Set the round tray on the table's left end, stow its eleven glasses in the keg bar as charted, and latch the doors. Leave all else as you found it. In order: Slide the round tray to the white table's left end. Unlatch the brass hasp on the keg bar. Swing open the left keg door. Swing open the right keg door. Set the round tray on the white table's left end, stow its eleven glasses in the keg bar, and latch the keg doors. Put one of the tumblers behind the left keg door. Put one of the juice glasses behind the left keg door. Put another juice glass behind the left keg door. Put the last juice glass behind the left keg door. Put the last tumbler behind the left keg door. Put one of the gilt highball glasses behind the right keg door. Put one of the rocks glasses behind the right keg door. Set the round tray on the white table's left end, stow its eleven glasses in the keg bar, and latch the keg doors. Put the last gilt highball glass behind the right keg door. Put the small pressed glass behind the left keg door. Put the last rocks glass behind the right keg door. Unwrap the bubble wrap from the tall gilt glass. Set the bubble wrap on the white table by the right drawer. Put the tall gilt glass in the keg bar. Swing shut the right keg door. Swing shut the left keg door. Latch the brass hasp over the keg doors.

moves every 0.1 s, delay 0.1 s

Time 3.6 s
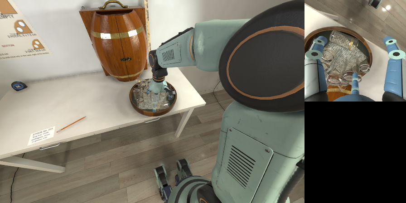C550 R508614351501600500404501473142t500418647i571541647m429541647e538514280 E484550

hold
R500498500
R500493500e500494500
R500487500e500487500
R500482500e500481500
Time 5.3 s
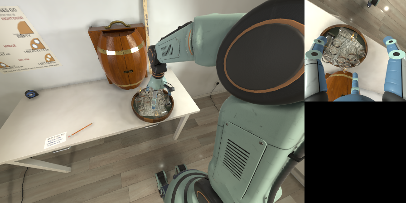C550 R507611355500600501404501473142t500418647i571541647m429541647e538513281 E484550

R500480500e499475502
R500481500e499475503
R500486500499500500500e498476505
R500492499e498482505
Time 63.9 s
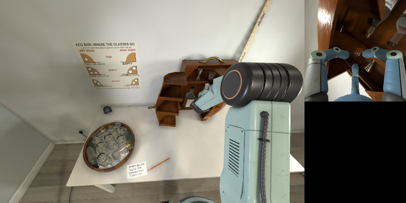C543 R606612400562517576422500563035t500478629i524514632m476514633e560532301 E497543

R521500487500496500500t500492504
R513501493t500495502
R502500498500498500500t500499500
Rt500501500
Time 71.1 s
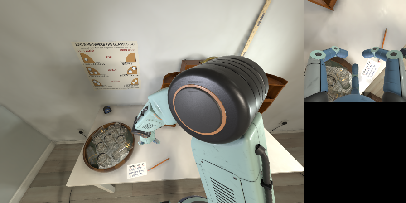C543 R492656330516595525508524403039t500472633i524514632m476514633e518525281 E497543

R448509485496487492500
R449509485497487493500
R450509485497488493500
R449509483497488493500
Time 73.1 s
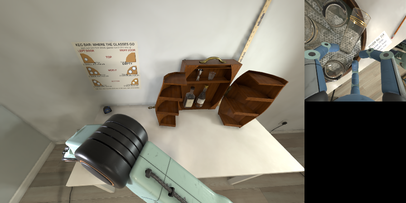C542 R441665311531591526553506415040t500449641i514508637m486508638e482550273 E497543

Rt500499501i499500503m500500503
Rt500499501i502501504m498502504
Rt500498501i503502504m497502504
Rt500497502i504502504m497502504
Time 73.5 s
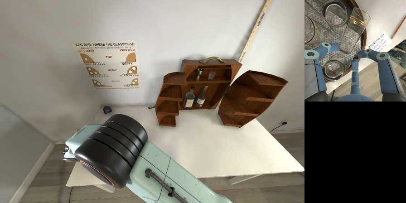C542 R441665311531591526553506415042t500447642i515509642m484509642e482550273 E497543

Rt500494503i504502504m496502504
Rt500492503i504502503
R500502501t500493502
R503510505497502498500i501501501
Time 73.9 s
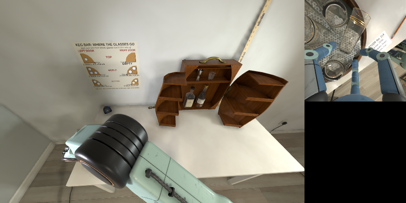C542 R441666311531591526553506415054t500439646i519511646m481511646e482550273 E497543

R506518509493503496500
R506523509493503497500
R506524506496502498500
R505522503
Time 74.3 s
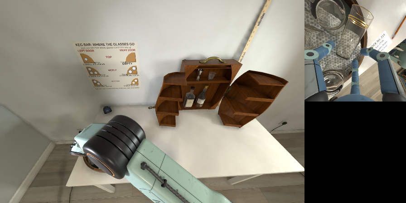C543 R444674314536592517549497413056t500437646i520512646m480511646e480558278 E497543

R504519502
R504516502
R503512501
R501507500
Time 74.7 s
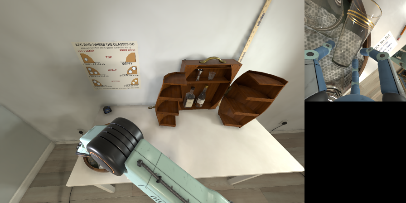C543 R445681315537592517549496413055t500437646i520512646m482510646e478562280 E497543

hold
hold
hold
hold
Rt500518500i492495500m506496500
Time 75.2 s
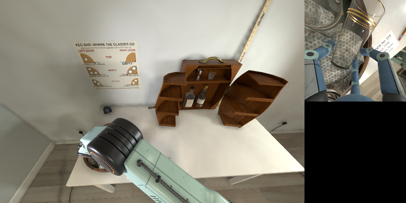C543 R445682315537592517549496413055t500437646i520512646m482511646e478562280 E497543

hold
Rt500516500m506497501
Rt500522498m508494499
Rt500526496m508491498
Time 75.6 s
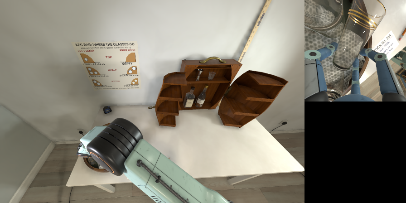C542 R445682315536592517549496413046t500447647i517512649m485512648e478562280 E497543

Rt500528495m508488497
Rt500528494i491486495
Rt500528493i490481492
Rt500528493i491479492
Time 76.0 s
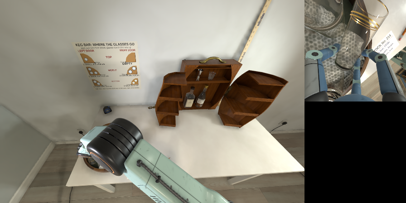C542 R445682315536592517549497413045t500452646i517516649m486515650e478562280 E497543

hold
hold
R502495500503499506500
R503490499506498511500
R504486498508497515500
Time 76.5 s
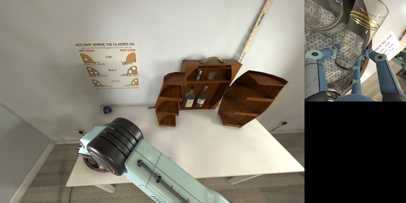C543 R446681315531593520550502414045t500452646i517515649m486515651e481556279 E497543

R505487498510496517500t500503500
R504490497511497516500t500506501
R503492496510498514500t500510501
R502494496508498512500t500520499i493486494m506490496
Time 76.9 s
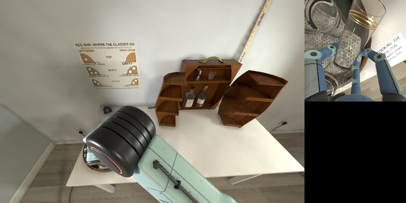C543 R447676314508593535551526418043t500445647i516509648m487509650e488544275 E497543

R501496497507498510500t500524498m505492496
R501496498507499509500t500523498m505492497
R502497498507499509500
R502497499508499508500
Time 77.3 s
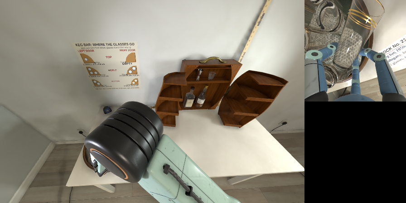C543 R447674313493589544548542423043t500447648i516510648m487510650e490541273 E497543

R501497500508500508500
R501497500509500509500
R502497500511500511500
R501497500513500513500
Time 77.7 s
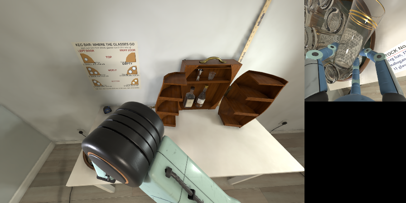C543 R448673313481581555542558430043t500448648i516510648m487511650e489541272 E497543

R500497500515500515500
R499497500517500517500
R498497500518500517500
R497496501519501517500
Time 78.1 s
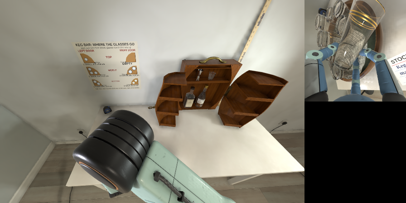C542 R447671313464561571526580445043t500448648i516510648m487511650e481549271 E497543

R497496502521501517500
R498496502521501516500
R498496502522502516500
R497495504522502515500
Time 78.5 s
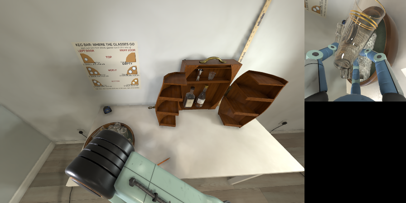C542 R445668314454527585504596471043t500448648i515511648m486511650e470568270 E497543

R497495504521502513500
R497492505518502511500
R497488505513501508500
R497484506508500505500
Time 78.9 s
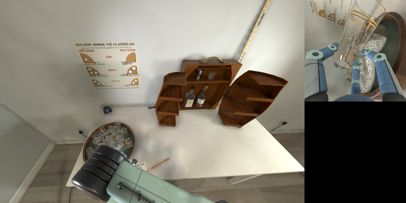C543 R444665316455495589485599498043t500449648i515511648m486511650e466582271 E497543

R496480507504500502500
R495478507
R496480507
R498487505
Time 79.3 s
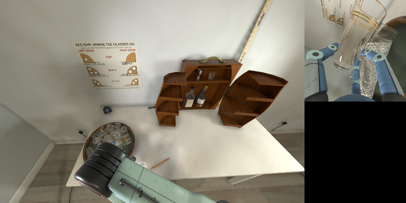C543 R442656319455490589482598502043t500449648i515511648m486512650e469576272 E497543

hold
R500499500
hold
hold
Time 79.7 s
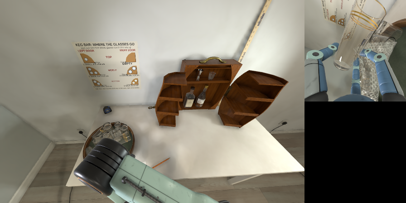C543 R442654320455490589482598502043t500449648i515511648m486512650e469574273 E497543

hold
R503498497494500495500
R505497494487499490500
R506495492484499488500
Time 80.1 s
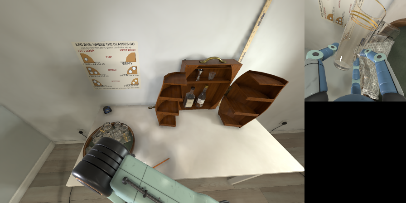C543 R443654319454501589489599493043t500449648i515511648m486512650e471567271 E497543

R507496492484499487500
R507496492484499487500
R506495492484499488500
R506494492484499488500
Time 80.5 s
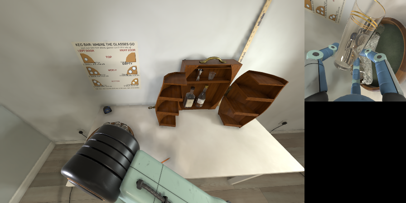C543 R445654315455531584508595469043t500449648i515512648m486512650e481548268 E497543

R506495491486499488500
R505496494491499493500
R502498497
R501499499499500499500
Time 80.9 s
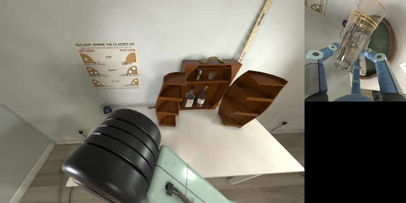C543 R447653313458547578518588457043t500449648i515512648m486512650e488538266 E497543

hold
hold
hold
R502500497506501504500
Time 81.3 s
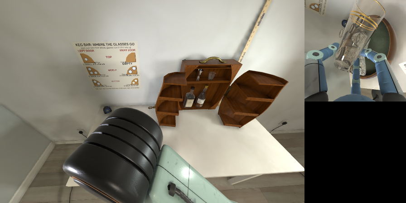C543 R447653313459548578519588456043t500449648i515512648m486512650e489538266 E497543

R505501494511501508500
R506501492513501509500
R506500492513501509500
R506499492513501509500
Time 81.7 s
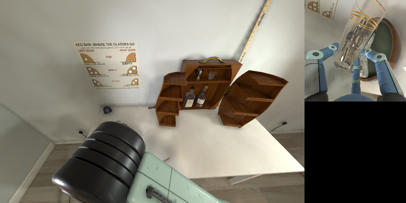C543 R449653311455529585507596471043t500449648i515512648m486512650e479549265 E497543

R506499491512501509500
R504499494508501506500
hold
R501499499
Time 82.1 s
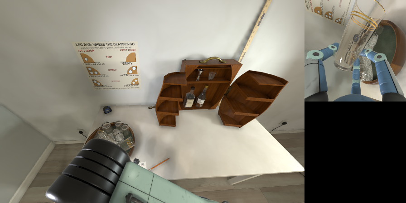C543 R450652309454515588498598482043t500449648i515512648m486512650e473557263 E497543

hold
hold
hold
hold
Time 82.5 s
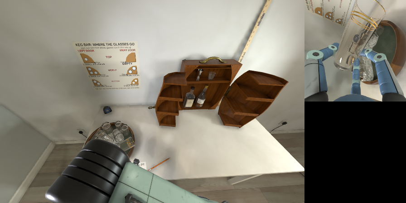C543 R450653308454515588498598482043t500449648i515512648m486512650e473557263 E497543

hold
hold
hold
hold
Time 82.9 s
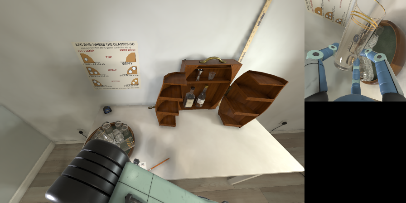C543 R450653308454515588498598482043t500449648i515512648m486512650e473557263 E497543

R502504497501502504500
R504509494502504508500
R505511492502505510500
R505510492502505510500
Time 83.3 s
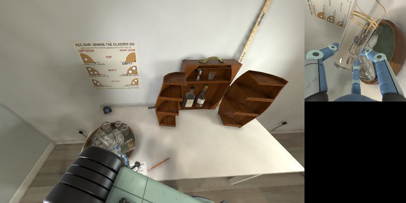C543 R452655307457509590487598485043t500449648i515512648m486512650e469564261 E497543

R505510492502505510500
R504511492502505511500
R503511492502505510500
R503511492502505509500
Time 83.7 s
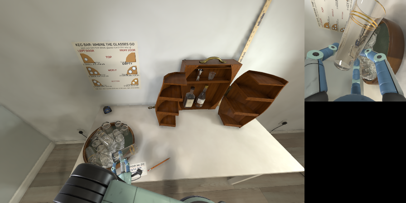C543 R453660304463500593471595489043t500449648i515512648m486512650e464575255 E497543

R503511492503506509500
R502511492503506510500
R502510492502506510500
R502511492502506509500
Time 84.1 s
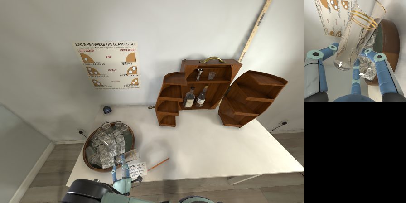C543 R455664301472492596457590495043t500449648i515512648m486512650e461584250 E497543

R502511492502506509500
R501510493503506509500
R501510493503506508500
R501510493502506507500
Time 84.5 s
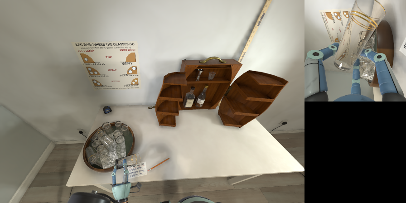C543 R455669298483485597445583503043t500449648i515512648m486512650e459593246 E497543

R501509494502506507500
R501509494502506508500
R501510494502506508500
R500509494502506507500
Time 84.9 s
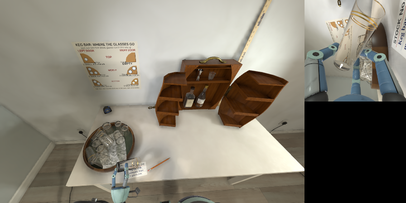C543 R456673296493480598436576511043t500449648i515512648m486512650e458599243 E497543

R500506496501504504500
hold
hold
hold
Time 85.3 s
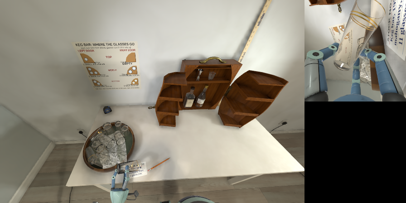C543 R456675295497479598433573514043t500449648i515512648m486512650e458602242 E497543

hold
R504499499500499499500
R508499498500498499500
R510499497500498500500
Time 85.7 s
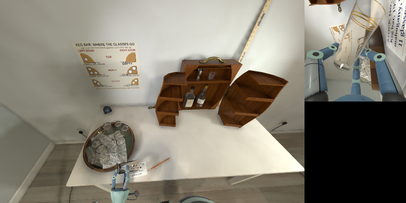C543 R457675295496479598433573513043t500450648i515512648m486512650e458602241 E497543

R510499496500497500500
R509499496500497499500
R510499497500498499500
R510500497500498499500
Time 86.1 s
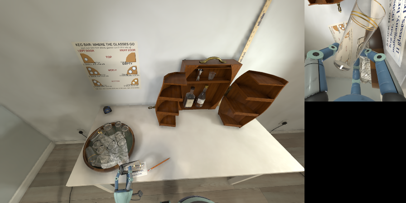C543 R461675294492479597432573510043t500450648i515512648m486512650e458602241 E497543

R510500497500498499500
R511499497500498500500
R511499497500498500500
hold
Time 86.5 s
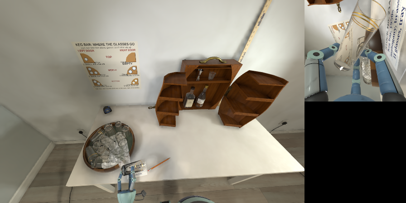C543 R465675293488479597432573507043t500451648i515513648m485513651e458603240 E497543

R504499498500500499500
R502499499500500499500
R501499499
R501498500499500498500
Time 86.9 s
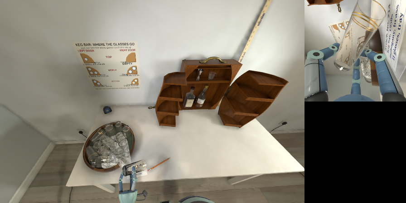C543 R465675293487479597432573507043t500451648i515513648m486513651e458603240 E497543

R500491502494499492500
R499483505488498486500
R499481507484497483500
R498483507483497482500
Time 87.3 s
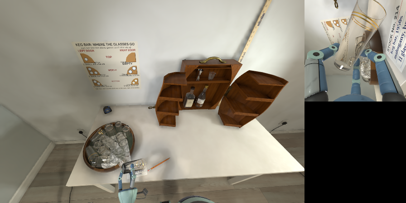C543 R464670295482496598445583493043t500451648i515513648m486513651e459588242 E497543

R497485506483496481500
R495488506483496481500
R494489506483496481500
R493489506483496481500
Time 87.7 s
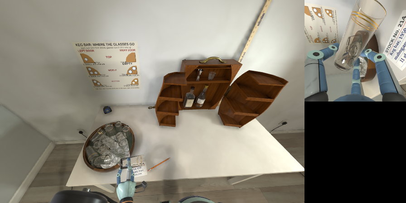C543 R462666297479527594471590468043t500450648i515512648m486513651e467563247 E497543

R493490507483496481500
R493491507483496481500
R492493508483496481500
R491494508484496482500
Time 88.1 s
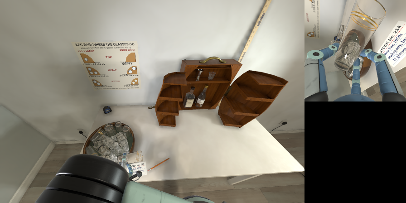C543 R459663300486554583498584445043t500450648i515512648m486513650e480543254 E497543

R491495508485496484500
R490496508486497485500
R490498509487497486500
R490499509488497487500
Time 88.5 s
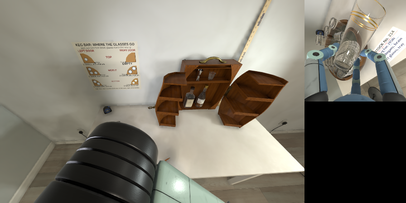C542 R456662303497573569519568429042t500450648i515512648m486512650e489536260 E497543

R491499508489497488500
R491499507489497489500
R492499507490497489500
R491500508490497489500
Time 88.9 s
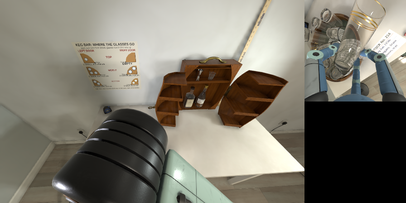C543 R452662306507582556532551420042t500450648i515512648m486512650e490535264 E497543

R491501508489497488500
R491501508489496488500
R492504509489496488500
R492508509488497488500
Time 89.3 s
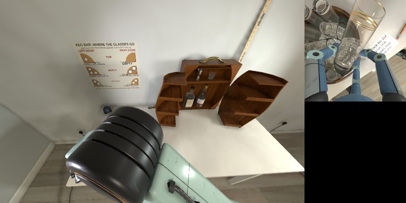C542 R449663310520588543543531415042t500450648i515512648m487512650e488540269 E497543

R492514509489497489500
R493518510490497489500
R495520510491497490500
R495521509492498492500
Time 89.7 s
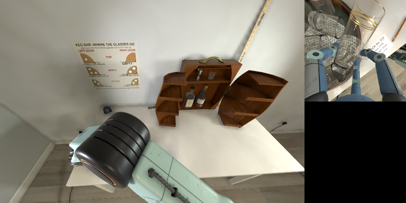C542 R446670314534589530550510414042t500449648i516511648m487512650e482551275 E497543

R496520507494498495500
R498519505497499496500
R499517503499499498500
R499515501
